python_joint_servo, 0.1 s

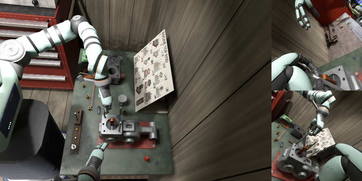R joints 65 76 -23 112 135 -82 7, 474 -184 1082, 7 20 -98, 37 91 21, 81, tips 13 -10 103, 18 89 104, 3 90 105. L joints 96 59 -60 110 114 -72 30, 488 34 1039, 2 -4 -100, -43 90 -4, 0, tips 15 -30 90, 17 -45 92, 5 -37 53. Torso joints 188. Base. Camera 512 -331 1797, 12 51 -85, 99 -2 13
right.servo_j([1.142, 1.329, -0.400, 1.953, 2.365, -1.430, 0.130])
right.gripper.move(0.081)
right.move_thumb(0.013, -0.010, 0.103)
right.move_index(0.018, 0.089, 0.104)
right.move_middle(0.003, 0.090, 0.105)
left.servo_j([1.676, 1.025, -1.053, 1.915, 1.998, -1.251, 0.522])
left.gripper.move(0.000)
left.move_thumb(0.015, -0.030, 0.090)
left.move_index(0.017, -0.045, 0.092)
left.move_middle(0.005, -0.037, 0.053)
torso.move(0.188)
base.move(0.000, 0.000, 0.000)

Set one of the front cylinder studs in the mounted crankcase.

right.servo_j([1.142, 1.328, -0.401, 1.952, 2.364, -1.430, 0.130])
left.servo_j([1.667, 1.028, -1.049, 1.922, 1.984, -1.240, 0.518])
left.move_thumb(0.017, -0.039, 0.085)
left.move_index(0.017, -0.036, 0.086)
left.move_middle(0.005, -0.037, 0.054)
